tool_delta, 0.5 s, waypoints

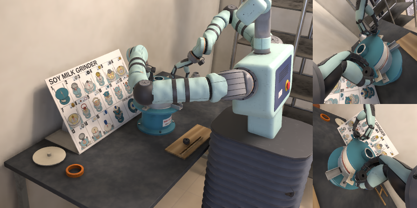R 149 713 1635, 1 100 1, -98 1 20, 33, tips 12 16 105, 20 61 105, 5 61 105. L -8 714 1552, 0 100 -1, -36 -1 -93, 34, tips 13 -15 104, 20 -61 105, 5 -62 105. Base. Camera 978, 2 46 89, 100 -5 0

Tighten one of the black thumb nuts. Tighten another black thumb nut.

R499500501500500382501t500500500i500500500m500500500 L500502500501501382501t500499500i500498500m500500500 B500500500
